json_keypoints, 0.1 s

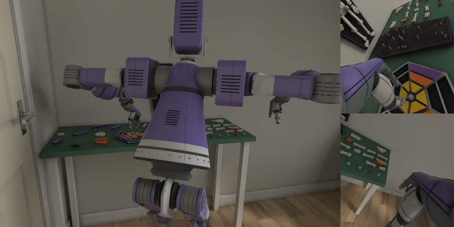R 360 -406 161, 0 0 -100, 98 17 0, 72, tips 15 -12 123, 15 106 124, 6 44 74, -10 40 66. L 308 363 55, -17 7 -98, -91 36 19, 14, tips 15 -26 124, 15 -68 125, 6 -43 72, -10 -40 66. Base. Camera -866 -209 469, 93 27 -25, 28 -96 1
{"right": {"points": [360.0, -405.6, 281.0, 315.0, -413.7, 160.9, 405.4, -397.6, 161.1], "thumb": [15.1, -12.3, 123.0], "index": [15.3, 105.6, 123.7], "middle": [6.0, 43.5, 74.2], "ring": [-10.0, 40.0, 65.8]}, "left": {"points": [328.6, 354.6, 173.2, 292.2, 369.2, 58.5, 323.7, 356.7, 52.1], "thumb": [14.7, -26.3, 124.0], "index": [15.1, -68.4, 125.5], "middle": [6.3, -43.2, 72.1], "ring": [-9.8, -40.5, 65.7]}, "base": [0.0, 0.0, 0.000]}

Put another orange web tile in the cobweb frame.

{"right": {"points": [360.0, -405.6, 281.0, 315.1, -413.6, 160.9, 405.3, -397.6, 161.1], "thumb": [14.9, -12.0, 123.1], "index": [15.4, 105.7, 124.1], "middle": [5.9, 43.3, 74.7], "ring": [-10.0, 40.1, 65.7]}, "left": {"points": [324.7, 358.0, 174.2, 287.7, 372.2, 59.6, 320.1, 359.9, 53.0], "thumb": [14.8, -26.0, 124.0], "index": [15.0, -67.9, 125.4], "middle": [6.3, -43.2, 73.5], "ring": [-9.8, -40.1, 65.1]}, "base": [0.1, -0.2, 0.000]}
